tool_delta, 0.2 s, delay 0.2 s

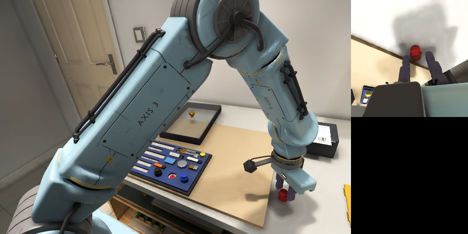R 239 463 386, 0 100 -1, 24 -1 -97, 32. Base. Camera 499, -6 48 88, 99 12 0

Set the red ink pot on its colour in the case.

R501500517500500500500
